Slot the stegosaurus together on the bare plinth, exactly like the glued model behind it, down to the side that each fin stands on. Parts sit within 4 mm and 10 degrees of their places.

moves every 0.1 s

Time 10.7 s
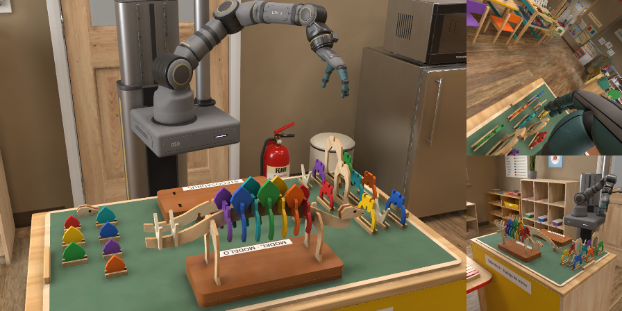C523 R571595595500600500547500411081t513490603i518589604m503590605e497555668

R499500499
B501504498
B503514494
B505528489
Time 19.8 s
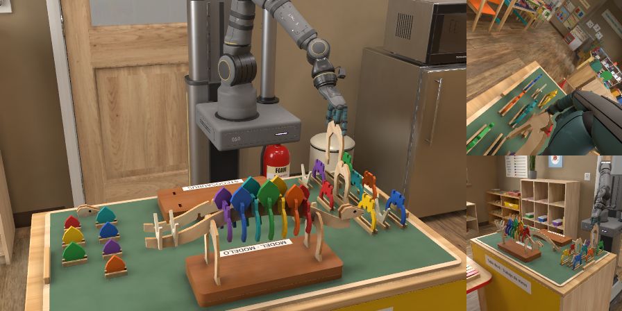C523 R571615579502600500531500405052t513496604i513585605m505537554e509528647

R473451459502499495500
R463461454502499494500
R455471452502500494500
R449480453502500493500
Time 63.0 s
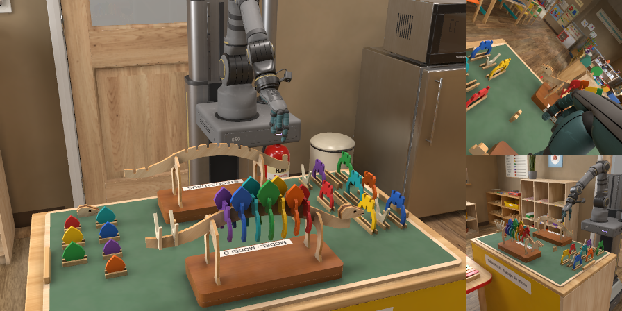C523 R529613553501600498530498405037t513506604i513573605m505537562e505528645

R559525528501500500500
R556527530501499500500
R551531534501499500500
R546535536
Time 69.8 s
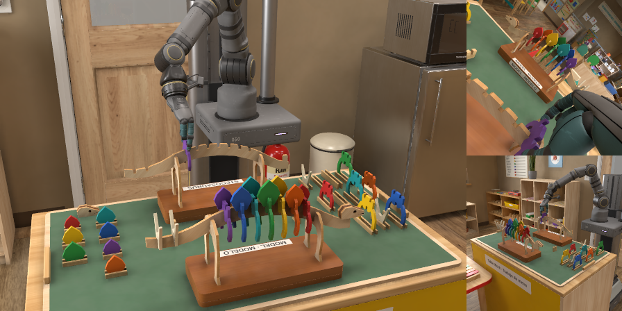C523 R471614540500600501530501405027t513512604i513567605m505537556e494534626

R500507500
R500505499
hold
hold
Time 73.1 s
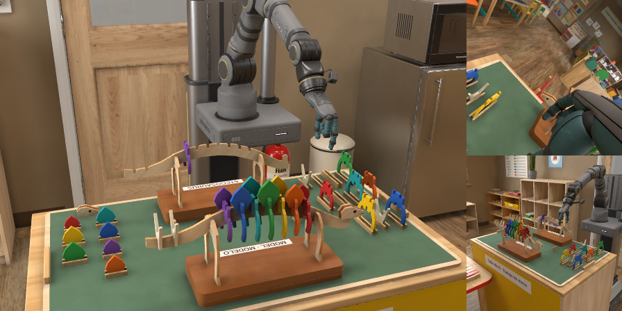C523 R558609531500600501531501405037t513505605i513573605m505537562e520537623

R572525492
R570529492
R568533492
R565537493
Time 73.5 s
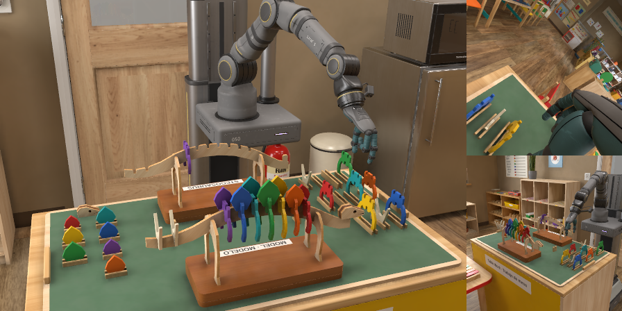C523 R581618528500600501531501405037t513505605i513573605m505537562e533547617

R560542493
R554545494499499499500
R540542495
R527536497
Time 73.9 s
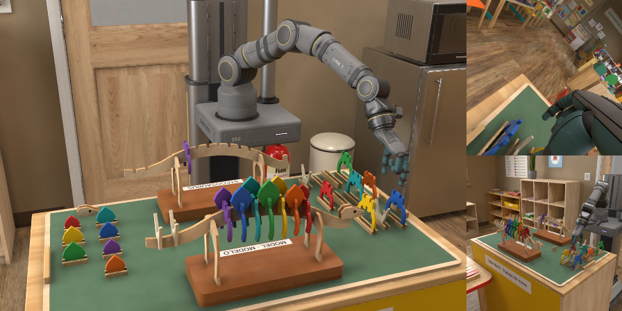C523 R599631526500600501532501405037t513505605i513573605m505537562e544563612

R513523498
R506512499
hold
hold
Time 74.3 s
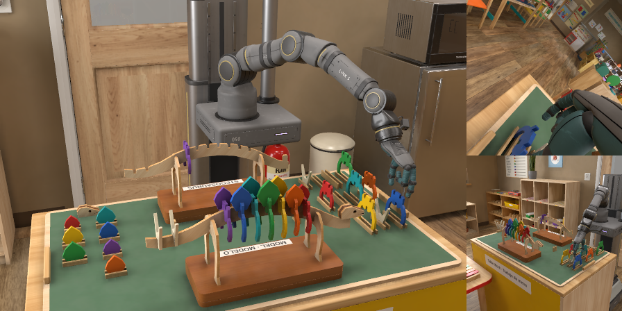C523 R602637526500600500532500405037t513505605i513573605m505537562e546568610

hold
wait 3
R498498500
hold
hold
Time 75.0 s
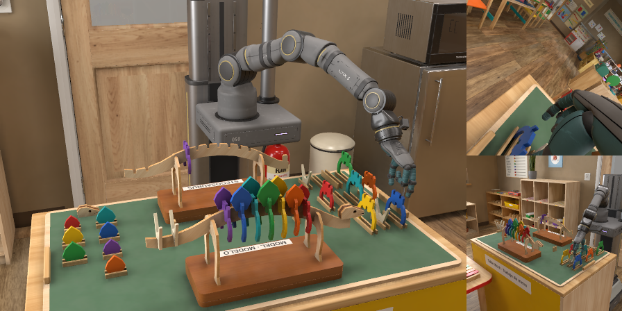C523 R602637526500600500532500405037t513505605i513573605m505537562e546568610

hold
R498506499
R498513499t500502500i500497500
R498517500t500504500i500495500
R499516500i500495500
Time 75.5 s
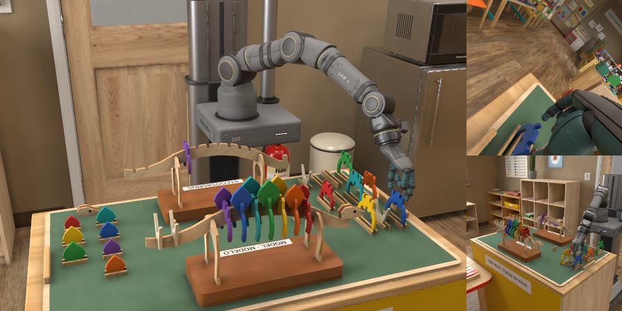C523 R602639526500600500532500405036t513506605i513572605m505537562e546569610

R499510500t500504500i500495500
Rt500503500i500495500
Rt500504500i500495500
Rt499500500i500499500
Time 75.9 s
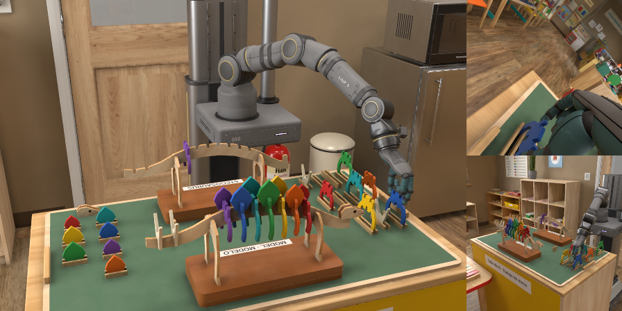C523 R602643526500600500532500405029t513510605i513566605m505537562e547570610

Rt500504500i500495500m500500499
Rt500505499m500500497
Rt500506499i500494499
Rt500506499i501493499m500500497
R500500500m500500497
hold
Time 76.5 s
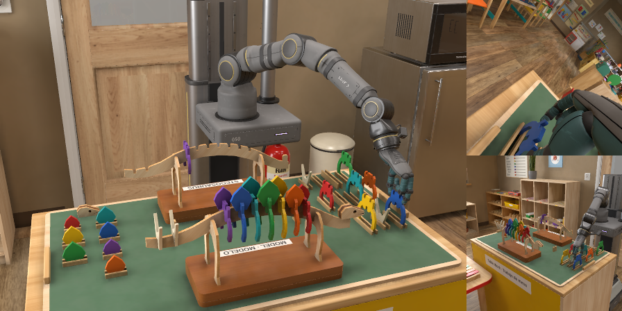C523 R602643526500600500532500405028t513510604i513565605m505537558e547570610

Rm500500498
R499500500
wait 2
R499493500
R498485500
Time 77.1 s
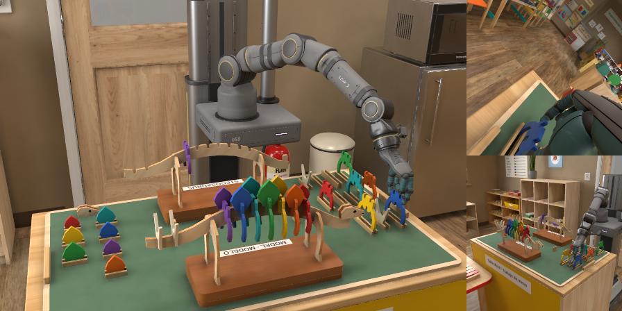C523 R602642526500600500532500405028t513510604i513565605m505537556e547570610

R494472501
R487461502
R474452503
R461449505
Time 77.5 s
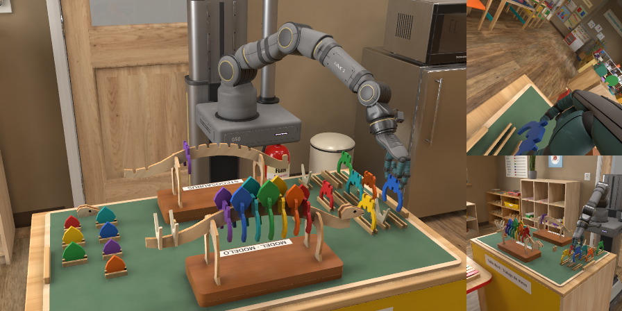C523 R599633526500600500532500405028t513510604i513565605m505537556e544563612

R450451507
R443455508
R440459509
R437463509
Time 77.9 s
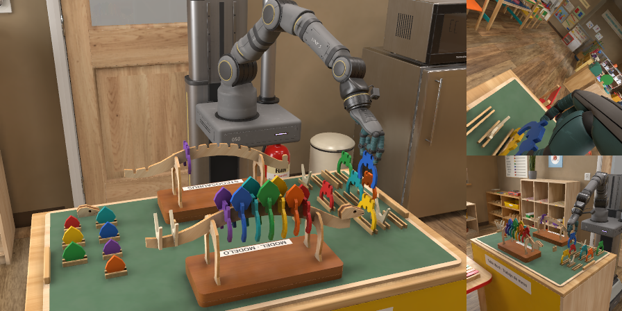C523 R580616529501600500532499405028t513510604i513565605m505537556e533547617

R435466509
R434468509
R433470509
R432472510
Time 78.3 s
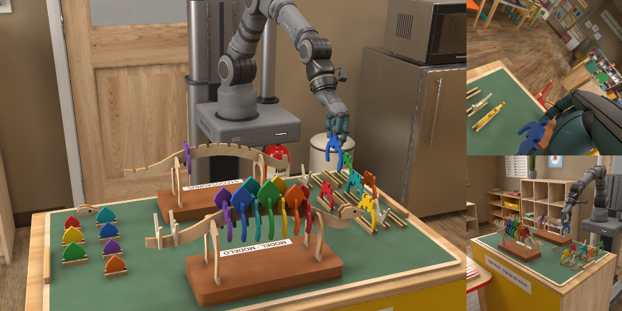C523 R559606531501600500532499405028t513510604i513565605m505537556e520537624

R432475510
R431477510
R431479510t501506500i500494499
R430480510
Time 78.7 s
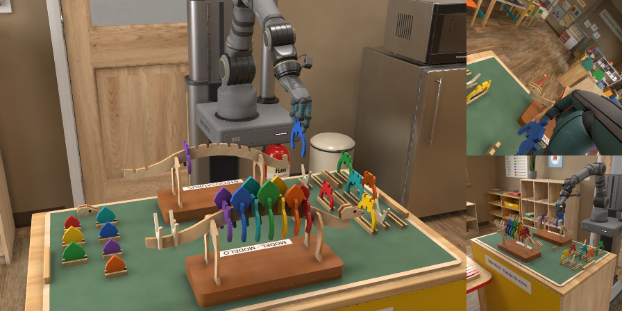C523 R540600534501600500532500405028t513510604i513565605m505537556e510532631

R429482510
R429484510
R428487510
R428490510
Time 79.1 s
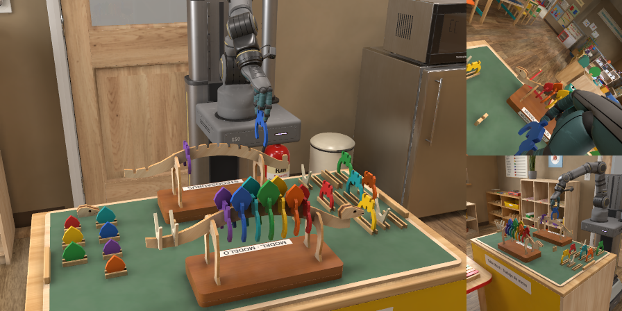C523 R514594537501600500532500405028t513510604i512564605m505537556e504530637

R428495510
R428500510
R430508509
R434517509
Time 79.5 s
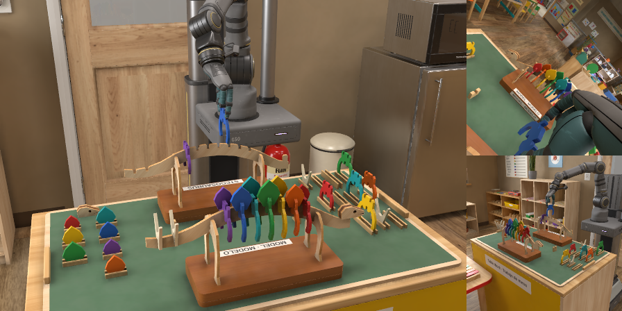C523 R495594540501600500532500405028t513510604i512564605m505537556e501530638

R445529507
R457538506501500501500
R472539504
R485535502
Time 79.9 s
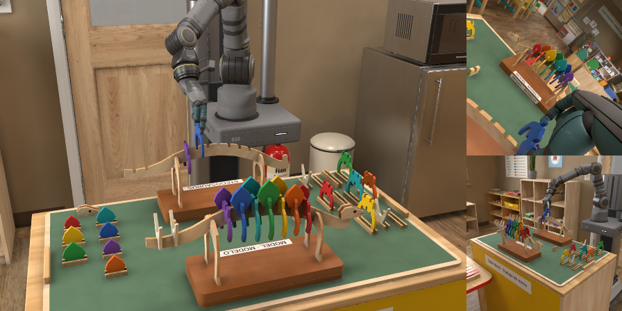C523 R479604542500600500532500405028t513510604i512564605m505537556e498531633

R493523501
hold
hold
R500501500
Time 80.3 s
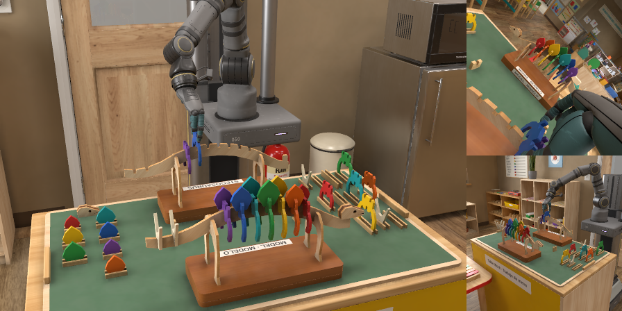C523 R477610542500600501532501405028t513510604i512564605m505537556e497532631

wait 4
R501500499
hold
hold
R501502499499500500500
R501505498499499500500
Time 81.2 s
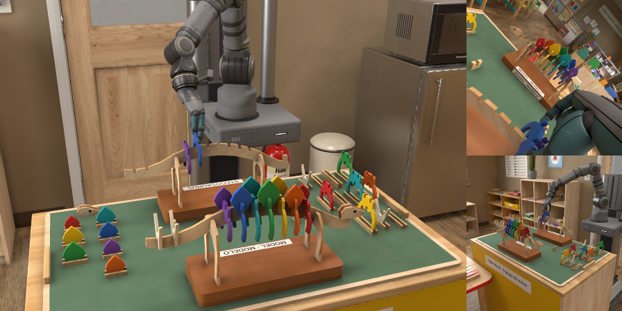C523 R478610542500600500532500405028t513510604i512564605m505537556e497532631

R501508498
R501509499
R500509500
R500509500
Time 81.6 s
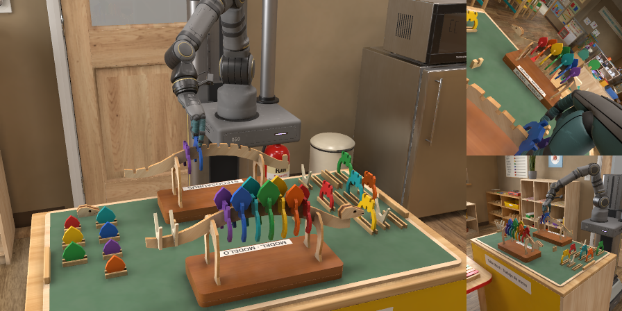C523 R478613542500600500533500406028t513510604i512564605m505537556e497532630

R500508500
R500507499
Rt499506500
hold
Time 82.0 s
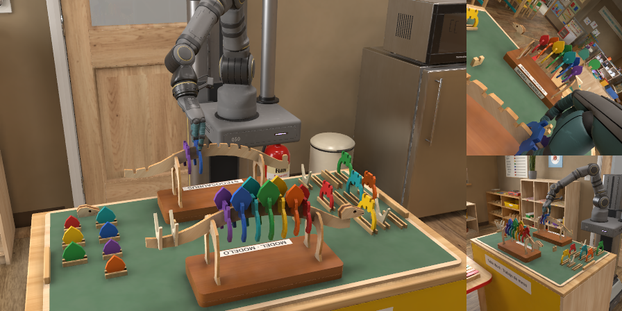C523 R478615542500600500533500406028t513510605i512564605m505537556e496533629

hold
hold
R500500500t500503500i500497500
Rt501500500i500500501
Rt500499500i500501500
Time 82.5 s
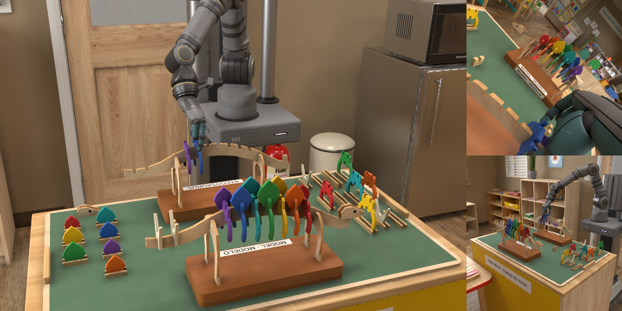C523 R478615542500600500533500406029t512509605i512565606m505537556e496533629

Rt500498500i500501500
Rt500498500i500502499
R500499500t500497500i500503500
R500495500t500496500i500506500m500500502
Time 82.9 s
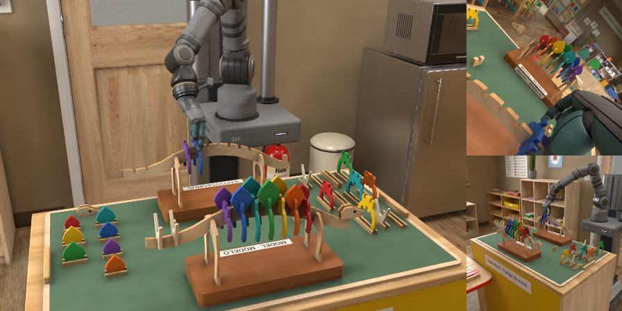C523 R478615542500600500533500406033t512507605i512567605m505537556e496533629

R500489500t500498500m500500504
R500483499i500504500m500500505
R502479499
R509478500m500500502
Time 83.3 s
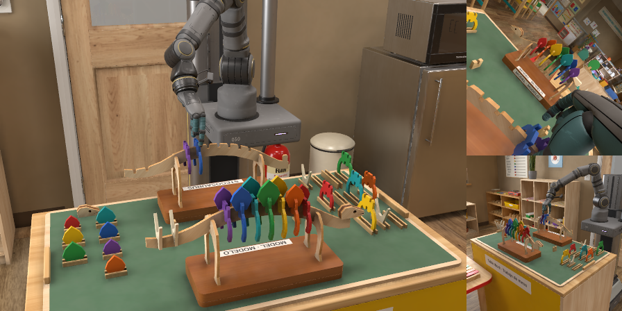C523 R478611542500600500533500406037t512505605i512573605m505537561e497532630

R519479501m500500501
R537480503
R553482504
R566485505
